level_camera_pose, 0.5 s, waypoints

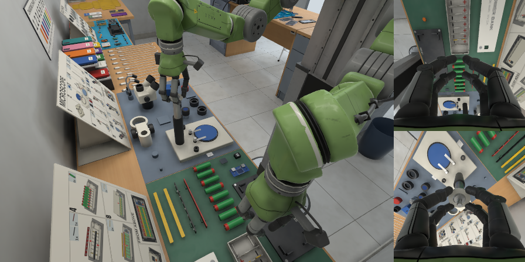R -67 379 546, 0 100 0, -35 0 -94, 22, tips 19 -19 146, 18 19 146, -18 19 146, -18 -19 146. L 131 416 169, 0 100 0, -93 0 -35, 10, tips 19 13 146, 18 -13 146, -18 -13 146, -18 13 147. Base. Camera 614, 0 70 72, 100 0 0
R483595387500600500465500406022t500500500i500500500m500500500r500500500 L533604292500600500407500465010t500500500i500500500m500500500r500500500 B500500500

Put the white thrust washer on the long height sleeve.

R483604386500600500465500406007t499512495i502482493m502484494r502518493 Lm500500501r500500499
